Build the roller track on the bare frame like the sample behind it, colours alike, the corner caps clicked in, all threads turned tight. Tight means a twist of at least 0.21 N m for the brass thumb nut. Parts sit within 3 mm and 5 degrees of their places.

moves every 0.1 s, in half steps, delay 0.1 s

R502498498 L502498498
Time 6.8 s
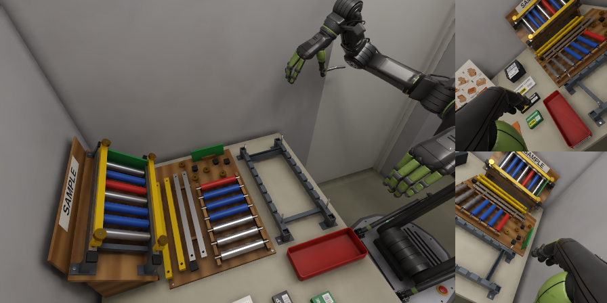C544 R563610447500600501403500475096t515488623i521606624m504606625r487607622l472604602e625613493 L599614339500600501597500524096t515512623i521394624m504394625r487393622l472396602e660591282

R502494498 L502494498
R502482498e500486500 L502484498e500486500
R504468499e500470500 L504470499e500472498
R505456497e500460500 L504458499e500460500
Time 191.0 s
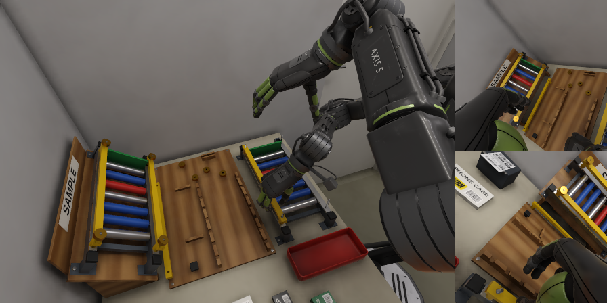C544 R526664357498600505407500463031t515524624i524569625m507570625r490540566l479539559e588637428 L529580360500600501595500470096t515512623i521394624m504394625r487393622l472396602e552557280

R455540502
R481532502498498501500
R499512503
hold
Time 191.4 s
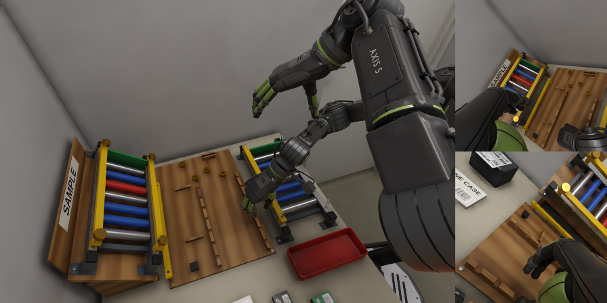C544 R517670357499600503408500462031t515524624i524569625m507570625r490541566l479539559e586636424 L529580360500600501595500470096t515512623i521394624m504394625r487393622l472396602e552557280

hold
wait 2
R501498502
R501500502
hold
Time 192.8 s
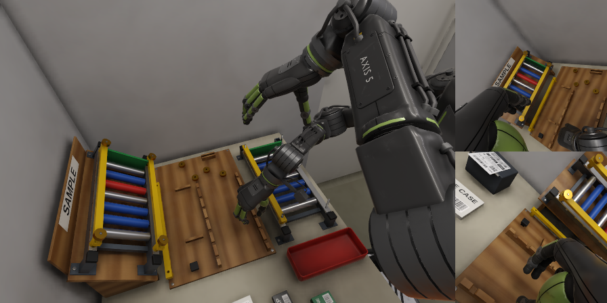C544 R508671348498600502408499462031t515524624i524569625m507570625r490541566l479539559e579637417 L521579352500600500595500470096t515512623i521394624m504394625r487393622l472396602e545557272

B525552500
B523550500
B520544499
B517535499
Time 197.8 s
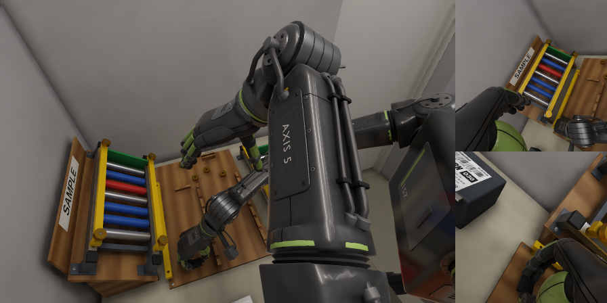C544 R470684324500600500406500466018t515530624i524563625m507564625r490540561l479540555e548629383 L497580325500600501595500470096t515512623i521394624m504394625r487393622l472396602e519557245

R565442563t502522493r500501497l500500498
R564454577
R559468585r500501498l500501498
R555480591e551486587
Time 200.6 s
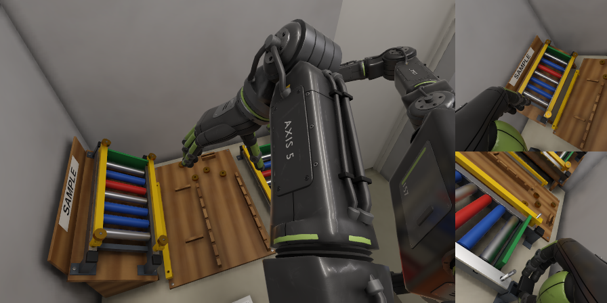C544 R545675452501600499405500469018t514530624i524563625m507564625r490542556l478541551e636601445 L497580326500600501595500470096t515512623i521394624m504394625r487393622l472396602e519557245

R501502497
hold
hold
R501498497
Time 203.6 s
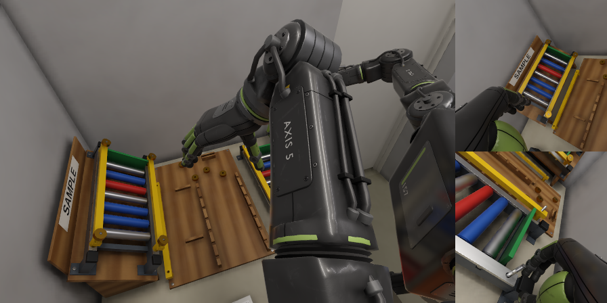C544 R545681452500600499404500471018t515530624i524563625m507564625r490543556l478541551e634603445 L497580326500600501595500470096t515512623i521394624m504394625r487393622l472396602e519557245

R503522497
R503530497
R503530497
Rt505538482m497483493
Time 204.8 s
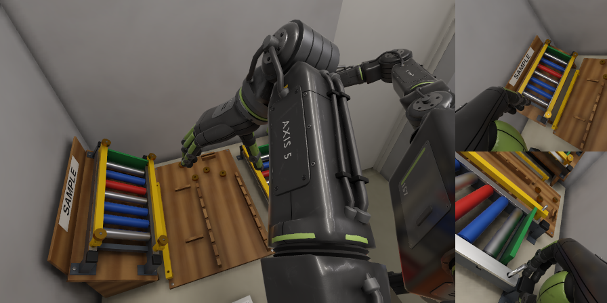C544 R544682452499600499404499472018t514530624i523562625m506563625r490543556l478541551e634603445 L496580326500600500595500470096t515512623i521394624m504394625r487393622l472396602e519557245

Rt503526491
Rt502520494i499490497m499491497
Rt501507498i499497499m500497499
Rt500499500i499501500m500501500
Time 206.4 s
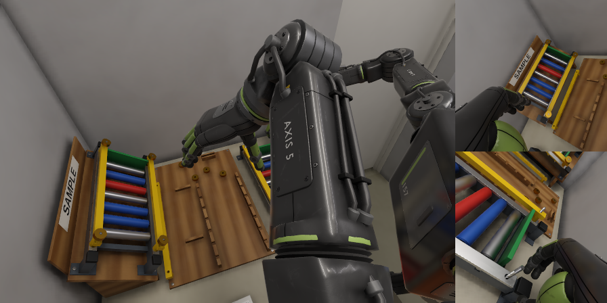C544 R544680452499600499404499472030t515524624i523569625m507570625r490540565l478539558e635603445 L497580326500600501595500470096t515512623i521394624m504394625r487393622l472396602e519557245

R476434471l501500501
R459438450500502504500
R441460436498504505500
R434484429498504505500e453522507
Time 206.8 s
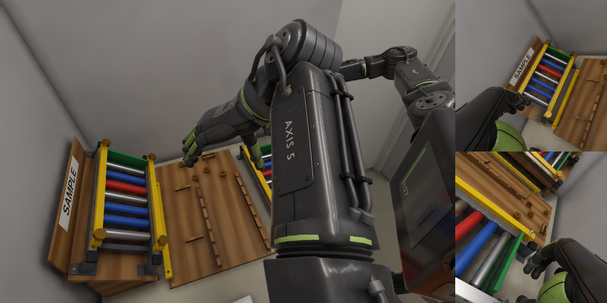C544 R538667444496600500404496474030t515524624i523569625m507570625r490540566l479539559e635601445 L497579326500600501595500470096t515512623i521394624m504394625r487393622l472396602e519557245

R432496425500504504500e446522506
R432496425500504504500
R434498424498504505500
R434498424498504505500
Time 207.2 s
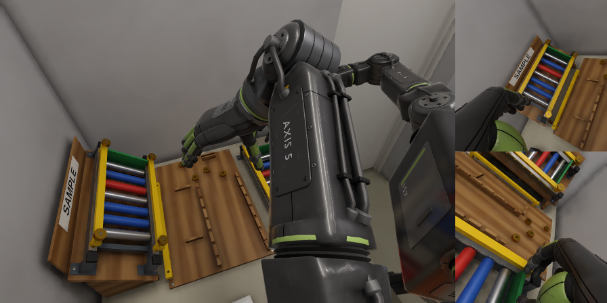C544 R522666429493600499403493477030t515524624i523569625m507570625r490540566l479539559e624606447 L497580326500600500595500470096t515512623i521394624m504394625r487393622l472396602e519557245

R433498422498504505500
R431500423500504504500
R433502427500504504500
R436508430501504506500
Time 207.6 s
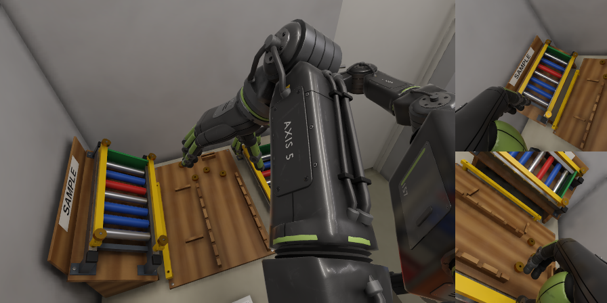C544 R507667412490599498403490479030t515524624i523569625m507570625r490540566l479539559e609612445 L497580326500600501595500470096t515512623i521394624m504394625r487393622l472396602e519557245

R454528444501504506500
R473546464500504504500e466528482
R488532481499502503500
R498510495
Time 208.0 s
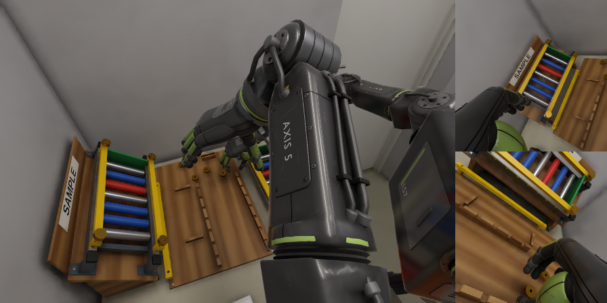C544 R497674402487599498403487482030t515524624i523569625m507570625r490540566l479539559e597619441 L497579326500600501595500470096t515512623i521394624m504394625r487393622l472396602e519557245

hold
hold
hold
hold
B503498500
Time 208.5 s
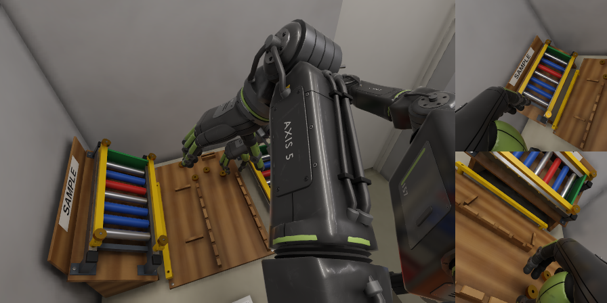C544 R497674402486599498403486482030t515524624i523569625m507570625r490540566l479539559e596620440 L497579326500600501595500470096t515512623i521394624m504394625r487393622l472396602e519557245

B512492501
B521485501
B523484501
B514490501
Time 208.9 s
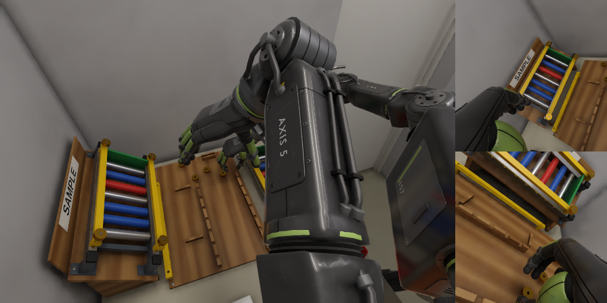C544 R494674405486599499403486482030t515524624i523569625m507570625r490540566l479539559e592620445 L494579328500600501595501470096t515512623i521394624m504394625r487393622l472396602e516557249

hold
hold
hold
hold
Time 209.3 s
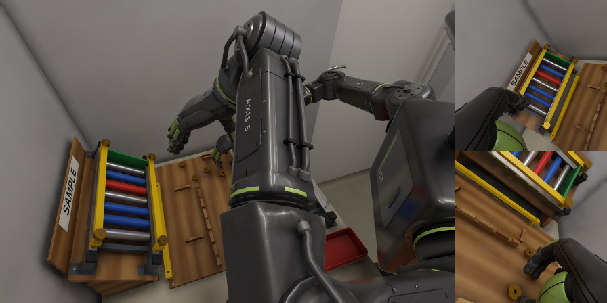C544 R490675410486599498403486482030t515524624i523569625m507570625r490540566l479539559e590620449 L490580334500600500595500470096t515512623i521394624m504394625r487393622l472396602e514557252

hold
hold
hold
hold
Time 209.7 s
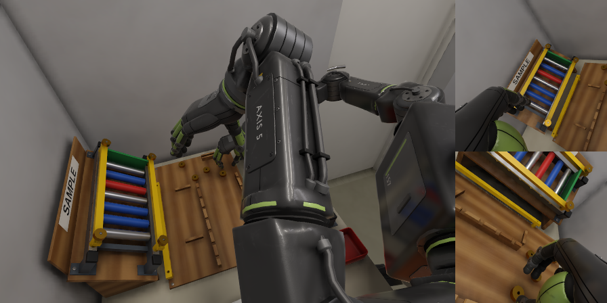C544 R491675409486599498403486482030t515524624i523569625m507570625r490540566l479539559e589620448 L491580333500600501595500470096t515512623i521394624m504394625r487393622l472396602e514557253

hold
R484496472501502502500t500502500i500498500m500498500 L506496493
R461500449499502503500t500504500i500499500
R445504434500502504500t501511498i500495499m499495499r500500498l500500498
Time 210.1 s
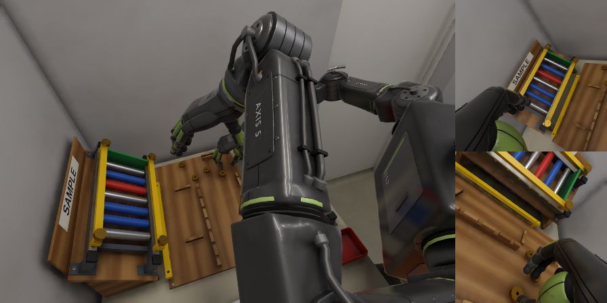C544 R489674408486599498403486483029t515525624i523569625m507569625r490540566l479539559e588621447 L491579333500600501595500470096t515512623i521394624m504394625r487393622l472396602e514557253

R439506429500504504500t500504499i500498499m500498499r501500500l500499500
R436504423500504504500t501510497i500494499m500494498r500500498l500500499
R438502422501504506500t499495501i500501501m500501501r500500501l500500501
R438500422501504506500e433518440
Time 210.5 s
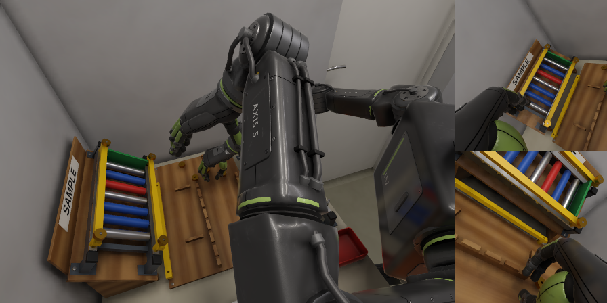C544 R478676395484599498403483485019t516532623i523565624m506565624r490540565l479539559e573627438 L490580334500600500595500470096t515512623i521394624m504394625r487393622l472396602e514557253

R438502422499504507500e432514434
R439502424499504507500r500500501e437512429
R439504424501504506500
R437504425501506506500 L502500499
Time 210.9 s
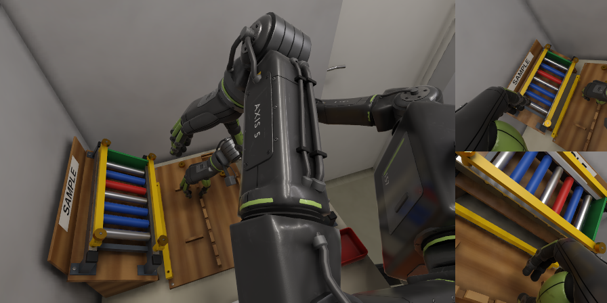C544 R462677376479598498403479488024t515527624i523566625m506566625r490540566l479539559e559631424 L491579333500600501595500470096t515512623i521394624m504394625r487393622l472396602e514557253

R439508429
R444524446500504504500
R454538465501504506500
R476530484500502504500
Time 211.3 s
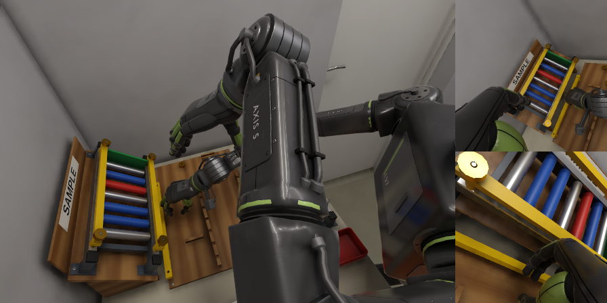C544 R447680361476597498403476491024t515527624i523566625m506566625r490540566l479539559e548632405 L491580333500600501595500470096t515512623i521394624m504394625r487393622l472396602e514557253

hold
hold
hold
hold
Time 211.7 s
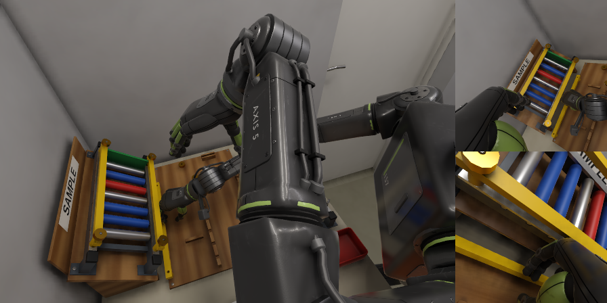C544 R444684358474597499404474492024t515527624i523566625m506566625r490540566l479539559e546633399 L491580333500600501595500470096t515512623i521394624m504394625r487393622l472396602e514557253

hold
R503498503
R502500506
hold
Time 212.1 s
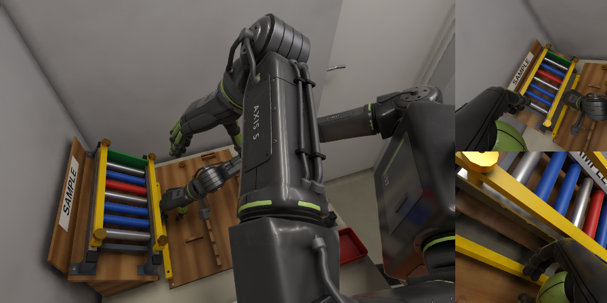C544 R444684359474597499404474492024t515527624i523566625m506566625r490540566l479539559e547633400 L491580333500600501595500470096t515512623i521394624m504394625r487393622l472396602e514557253

hold
hold
Rt501508501i498506500m498495501
Rt501512499i498510501m498491496
Rt502513498i498510501m499491496
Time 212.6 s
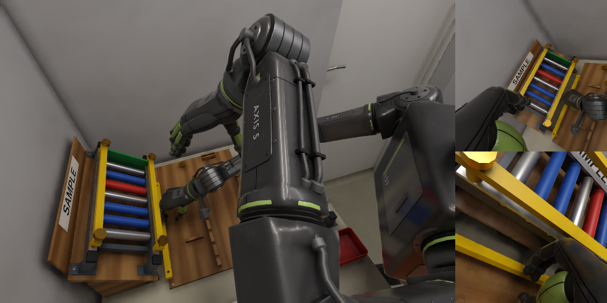C544 R444684359474597499404474492023t515528624i523568626m506566626r490540566l479539559e547633400 L491580333500600501595500470096t515512623i521394624m504394625r487393622l472396602e514557253

Rt502516496i499510501m500491496
Rt502511497i499508500m500492495
Ri500508499m500492495
Ri500507499m500492495
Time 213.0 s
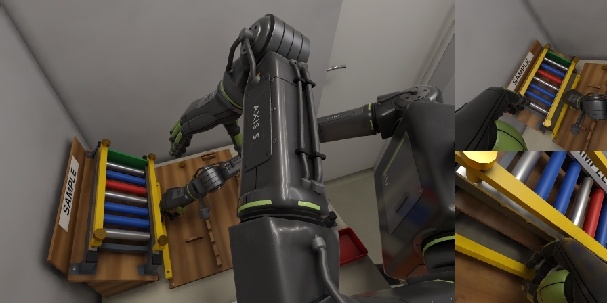C544 R444684359474597499404474492006t517546622i521581627m504553621r490540566l479539559e547633400 L491580333500600501595500470096t515512623i521394624m504394625r487393622l472396602e514557253

Ri500507499m501492495
Rt500501500i500505500m501492495
Ri500503500m500493494
Rm500493494
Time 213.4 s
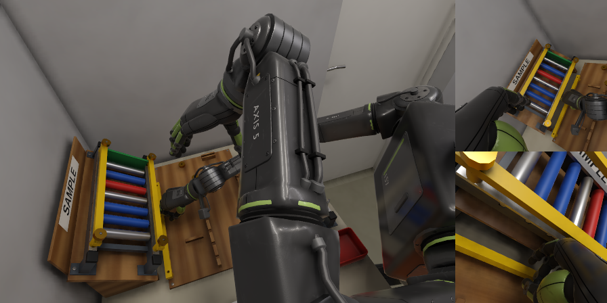C544 R444684359474597499404474492004t518548621i521589626m505545615r490540566l479539559e547633400 L491580333500600501595500470096t515512623i521394624m504394625r487393622l472396602e514557253

Rm500493494
R502498499m500495495
R495508498m500495495
R488518497
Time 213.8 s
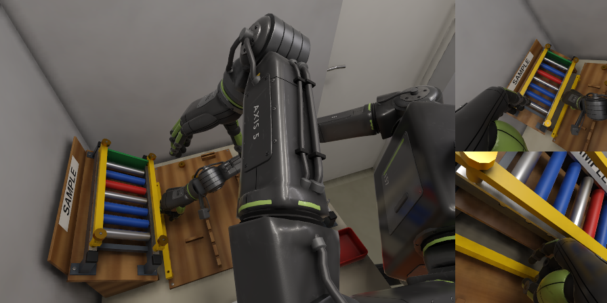C544 R444685359474597499404474492001t518548621i521590626m505538609r490540566l479539559e546633400 L491580333500600501595500470096t515512623i521394624m504394625r487393622l472396602e514557253

R488520497m500497496
R495516498498500501500
R500510500
Rm500497497
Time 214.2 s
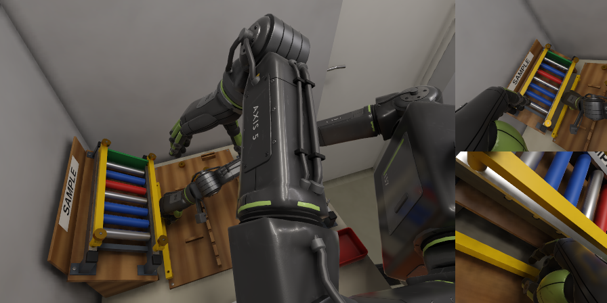C544 R441689358474597498404474492000t518548621i521590626m505536607r490540566l479539559e545634395 L490580333500600501595500470096t515512623i521394624m504394625r487393622l472396602e514557253

Rm500497497
hold
Rt500506497i500494500m500498496
Ri500492501
Ri500492500
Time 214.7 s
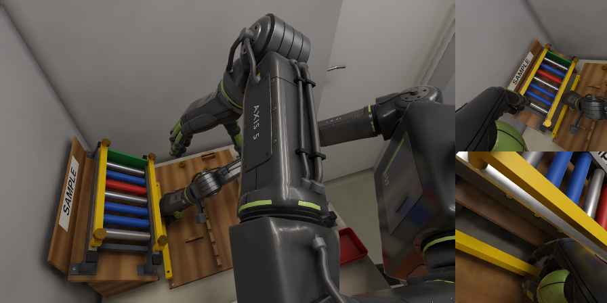C544 R441689358474597498404474492000t519550620i521587626m505536605r490540566l479539559e545634394 L491580333500600501595500470096t515512623i521394624m504394625r487393622l472396602e514557253

Ri500493500m500498497
Ri500493500m500498497
Rt499504498i500492499m500498496
Rt499506497
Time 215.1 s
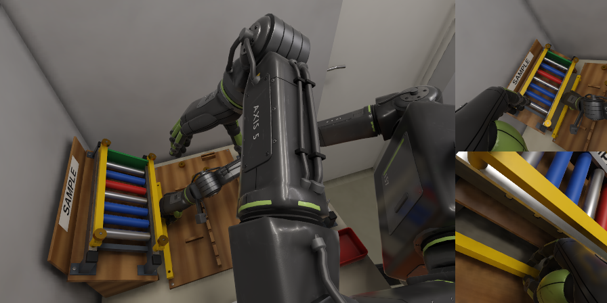C544 R441689358474597498404474492000t519552619i521582626m505535604r490540566l479539559e545634394 L491580333500600501595500470096t515512623i521394624m504394625r487393622l472396602e514557253

Rt499507497
Rt498508497i500493499m500498496
hold
Rt497508497
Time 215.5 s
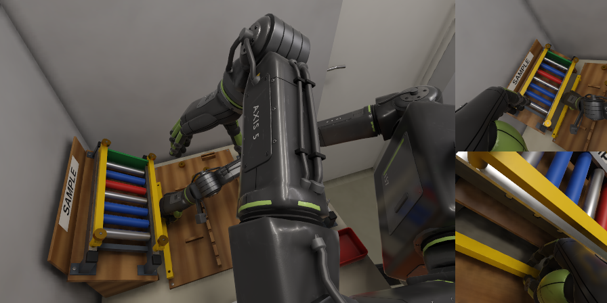C544 R441689358474597498404474492000t519553619i521581626m505535602r490540566l479539559e545634394 L491580333500600501595500470096t515512623i521394624m504394625r487393622l472396602e514557253

hold
hold
R530496509
R555496517e529516562
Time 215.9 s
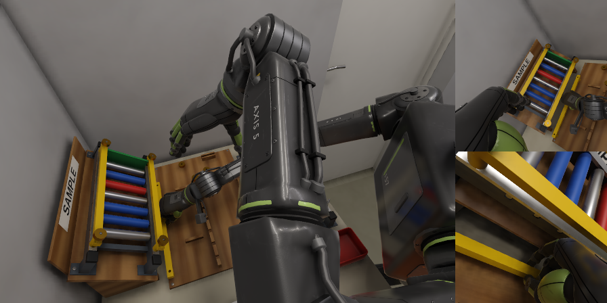C544 R441689358474597498404474492000t518554620i521582626m505535601r490540566l479539559e545634394 L491580333500600501595500470096t515512623i521394624m504394625r487393622l472396602e514557253

R564498522
R559498520
R536498513
R512498503
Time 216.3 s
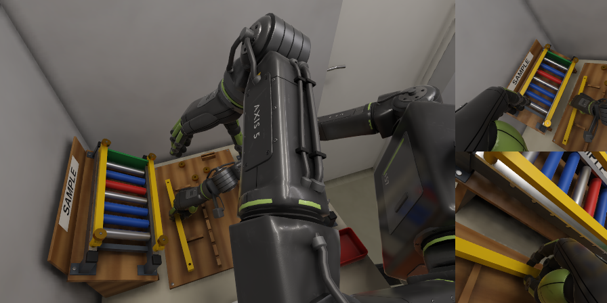C544 R454689363474596498404474493000t518553620i521581625m505535601r490540566l479539559e553638408 L491580333500600501595500470096t515512623i521394624m504394625r487393622l472396602e514557253

hold
hold
Rt497498501i500507500m501498496
Rt497496502i500508500
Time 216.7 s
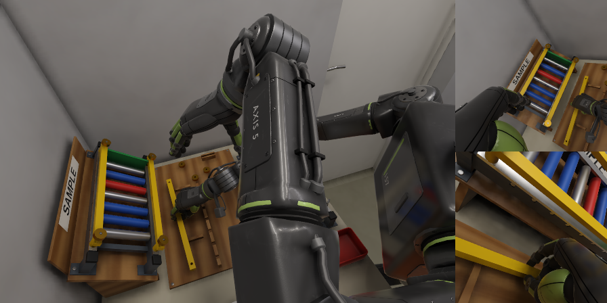C544 R454689362474597498404474492000t518553620i522582625m505535601r490540566l479539559e554639409 L490580333500600501595500470096t515512623i521394624m504394625r487393622l472396602e514557253

Rt496494502i499508499
Rt497497501i500508499m500498496
Rt496497501i500504500
Rt496496501
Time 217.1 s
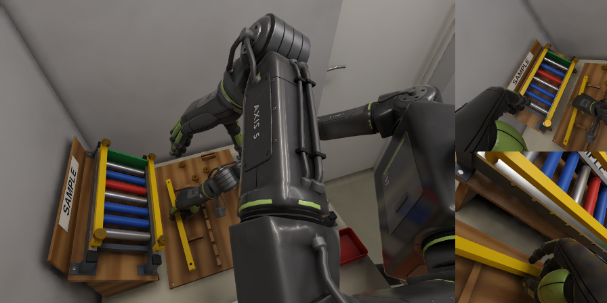C544 R454689363474597498404474492000t518551621i521592625m506535600r490540566l479539559e554639409 L491580333500600501595500470096t515512623i521394624m504394625r487393622l472396602e514557253

Ri500500501
Ri500502500
Rt496496501
Ri500502500
hold
Rt496495501
R503494501t497480503i502476500m500515515
R503478501t497475504i502472500m500533526
R502464499502498499500t498477503
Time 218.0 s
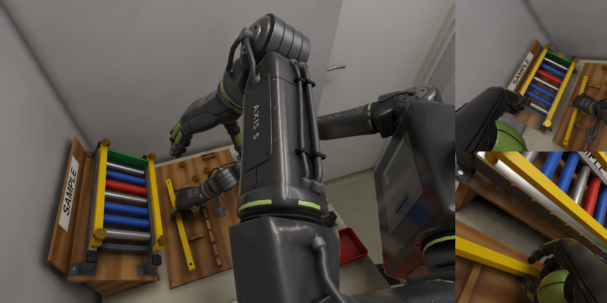C544 R454688363474597498404474492005t517542623i523583626m505540607r490540566l479539559e554638409 L491580333500600501595500470096t515512623i521394624m504394625r487393622l472396602e514557253

R497466493502492495500t499490501m501520511
R494478487502488488500
R491488484503486486500
R488496483503484486500
